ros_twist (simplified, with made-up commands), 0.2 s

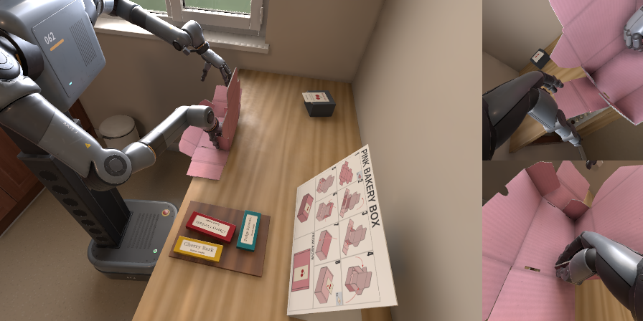R 484 107 868, 6 -11 -99, 44 89 -7, 0, tips 14 35 123, 24 50 122, 6 51 124, -13 52 121. L 444 399 987, -3 0 -100, -99 15 3, 96, tips 17 13 122, 29 -106 123, 6 -107 124, -18 -107 121. Base. Camera 587 -649 1605, 0 67 -74, 100 4 3

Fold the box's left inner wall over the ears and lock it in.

right_twist: {linear: {x: 0.000, y: 0.001, z: -0.005}, angular: {x: 0.02, y: 0.19, z: 0.00}}
right_gripper: {position: 0.000}
right_thumb: {thumb_x: 0.000, thumb_y: 0.000, thumb_z: 0.000}
right_index: {index_x: 0.000, index_y: 0.000, index_z: 0.000}
right_middle: {middle_x: 0.000, middle_y: 0.000, middle_z: 0.000}
right_ring: {ring_x: 0.000, ring_y: 0.000, ring_z: 0.000}
left_twist: {linear: {x: -0.226, y: -0.024, z: -0.033}, angular: {x: -0.10, y: -0.45, z: -0.11}}
left_gripper: {position: 0.096}
left_thumb: {thumb_x: 0.000, thumb_y: 0.000, thumb_z: 0.000}
left_index: {index_x: 0.000, index_y: 0.000, index_z: 0.000}
left_middle: {middle_x: 0.000, middle_y: 0.000, middle_z: 0.000}
left_ring: {ring_x: 0.000, ring_y: 0.000, ring_z: 0.000}
cmd_vel: {linear: {x: 0.000, y: 0.000}, angular: {z: 0.00}}
